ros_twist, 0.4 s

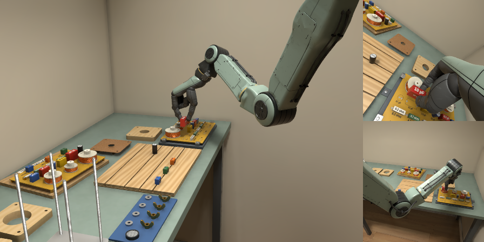R 589 -297 102, -2 1 -100, 100 4 -2, 4, tips 19 40 148, 21 72 150, 8 54 76, -13 51 68. Camera 57 906 503, 39 -87 -30, -91 -41 -1

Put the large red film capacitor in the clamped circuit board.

twist: {linear: {x: -0.003, y: -0.044, z: -0.088}, angular: {x: 0.00, y: 0.00, z: 0.00}}
gripper: {position: 0.000}
thumb: {thumb_x: 0.000, thumb_y: 0.000, thumb_z: 0.000}
index: {index_x: 0.000, index_y: 0.000, index_z: 0.000}
middle: {middle_x: 0.000, middle_y: 0.000, middle_z: 0.000}
ring: {ring_x: 0.000, ring_y: 0.000, ring_z: 0.000}
